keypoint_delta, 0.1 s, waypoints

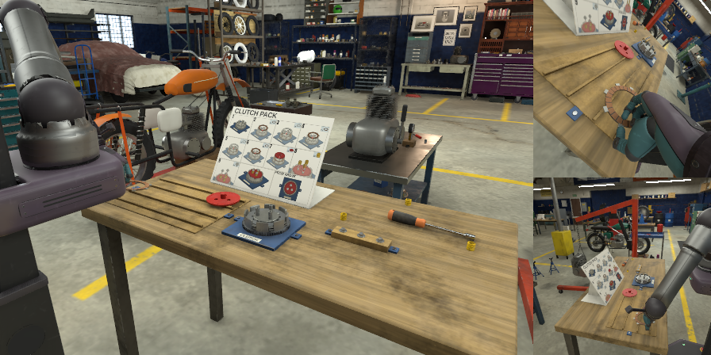R -492 444 1151, 0 100 0, 93 1 -37, 6, tips 18 32 106, 18 62 109, 7 44 67, -10 41 60, -21 41 54. Base. Camera 489, 0 34 94, 100 0 0

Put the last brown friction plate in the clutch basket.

R499497501508501496496500500t500503499i501496498m500500500r500499500l500500500 B500500500
